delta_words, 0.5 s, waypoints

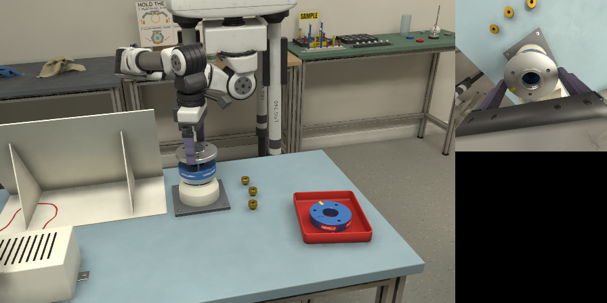R -96 442 900, 0 100 1, -14 1 -99, 103. Base. Camera 588, -2 45 89, 100 4 0

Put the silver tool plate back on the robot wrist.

R down 8 close 13 B500500500
